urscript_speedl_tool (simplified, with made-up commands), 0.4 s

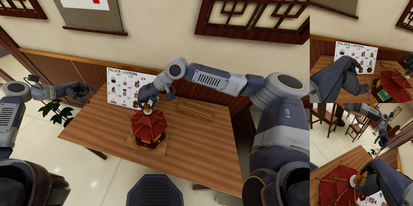R -36 420 324, 0 100 1, -100 0 1, 21, tips 13 23 125, 16 72 125, 6 45 69, -10 41 62, -22 40 56. L -329 407 380, 78 61 -11, -15 0 -99, 33, tips 15 -14 124, 15 -80 125, 6 -43 74, -10 -40 66, -21 -39 59. Base. Camera 739, 0 77 64, 100 0 0

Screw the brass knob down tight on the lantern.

right: speedl(in_tool([0.000, 0.000, 0.000, 0.00, 0.00, 0.00]), a=5)
right: rq_move(235)
right: set_thumb([-0.037, 0.027, -0.002])
right: set_index([0.041, -0.024, -0.002])
right: set_middle([0.000, 0.000, 0.000])
right: set_ring([0.000, 0.000, 0.000])
right: set_little([0.000, 0.000, 0.000])
left: speedl(in_tool([0.000, 0.000, 0.000, 0.00, 0.00, 0.00]), a=5)
left: rq_move(167)
left: set_thumb([0.000, 0.000, 0.000])
left: set_index([0.000, 0.000, 0.000])
left: set_middle([0.000, 0.000, 0.000])
left: set_ring([0.000, 0.000, 0.000])
left: set_little([0.000, 0.000, 0.000])
set_base([0.000, 0.000, 0.000])
